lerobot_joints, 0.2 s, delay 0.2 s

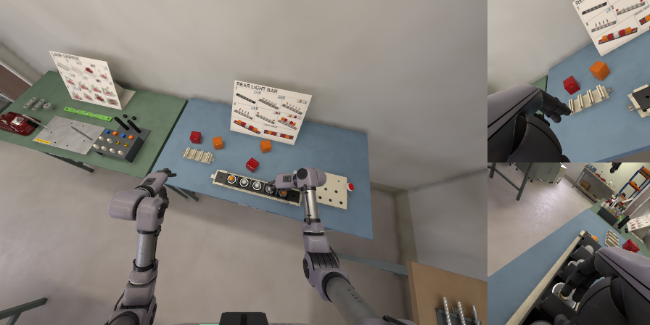R joints 9 3 87 42 -89 -79, 440 -181 62, 0 5 -100, 16 99 5, 26, tips 16 32 121, 23 72 125, 5 73 121, -11 40 65, -27 38 59. L joints -10 14 132 10 -83 10, 401 308 231, 0 0 -100, -100 0 0, 96, tips 15 12 123, 26 -105 124, 5 -106 125, -16 -106 122, -40 -102 103. Torso joints 652. Base. Head 0 66. Camera 220 0 892, 41 0 -91, 0 -100 0
{"right_j1.pos": 9.2, "right_j2.pos": 3.3, "right_j3.pos": 86.6, "right_j4.pos": 42.5, "right_j5.pos": -89.3, "right_j6.pos": -79.1, "right_grip.pos": 27, "right_thumb_x.pos": 16.5, "right_thumb_y.pos": 31.9, "right_thumb_z.pos": 121.1, "right_index_x.pos": 22.7, "right_index_y.pos": 71.9, "right_index_z.pos": 124.6, "right_middle_x.pos": 5.0, "right_middle_y.pos": 72.9, "right_middle_z.pos": 120.6, "right_ring_x.pos": -11.3, "right_ring_y.pos": 40.2, "right_ring_z.pos": 65.3, "right_little_x.pos": -27.1, "right_little_y.pos": 37.9, "right_little_z.pos": 59.3, "left_j1.pos": -10.5, "left_j2.pos": 14.3, "left_j3.pos": 131.8, "left_j4.pos": 9.7, "left_j5.pos": -83.5, "left_j6.pos": 9.6, "left_grip.pos": 100, "left_thumb_x.pos": 15.0, "left_thumb_y.pos": 12.0, "left_thumb_z.pos": 123.1, "left_index_x.pos": 25.9, "left_index_y.pos": -105.5, "left_index_z.pos": 124.4, "left_middle_x.pos": 5.0, "left_middle_y.pos": -106.2, "left_middle_z.pos": 125.3, "left_ring_x.pos": -16.1, "left_ring_y.pos": -106.3, "left_ring_z.pos": 121.7, "left_little_x.pos": -39.7, "left_little_y.pos": -102.0, "left_little_z.pos": 103.2, "t1.pos": 652.2, "forward.pos": 0.0, "left.pos": 0.0, "turn_left.pos": 0.0, "pan.pos": 0.0, "tilt.pos": 65.8}

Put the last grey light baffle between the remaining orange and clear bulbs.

{"right_j1.pos": 9.0, "right_j2.pos": 3.1, "right_j3.pos": 86.3, "right_j4.pos": 42.1, "right_j5.pos": -89.2, "right_j6.pos": -79.4, "right_grip.pos": 98, "right_thumb_x.pos": 14.9, "right_thumb_y.pos": -13.1, "right_thumb_z.pos": 120.1, "right_index_x.pos": 24.9, "right_index_y.pos": 97.5, "right_index_z.pos": 124.0, "right_middle_x.pos": 5.0, "right_middle_y.pos": 94.2, "right_middle_z.pos": 125.0, "right_ring_x.pos": -11.4, "right_ring_y.pos": 39.8, "right_ring_z.pos": 66.3, "right_little_x.pos": -27.4, "right_little_y.pos": 37.8, "right_little_z.pos": 59.7, "left_j1.pos": -10.6, "left_j2.pos": 14.3, "left_j3.pos": 132.0, "left_j4.pos": 9.7, "left_j5.pos": -83.6, "left_j6.pos": 9.6, "left_grip.pos": 100, "left_thumb_x.pos": 15.0, "left_thumb_y.pos": 11.9, "left_thumb_z.pos": 123.1, "left_index_x.pos": 25.9, "left_index_y.pos": -105.4, "left_index_z.pos": 124.4, "left_middle_x.pos": 5.0, "left_middle_y.pos": -106.2, "left_middle_z.pos": 125.3, "left_ring_x.pos": -16.1, "left_ring_y.pos": -106.3, "left_ring_z.pos": 121.7, "left_little_x.pos": -39.7, "left_little_y.pos": -102.0, "left_little_z.pos": 103.2, "t1.pos": 651.6, "forward.pos": 0.1, "left.pos": 0.1, "turn_left.pos": 0.0, "pan.pos": 0.1, "tilt.pos": 65.8}
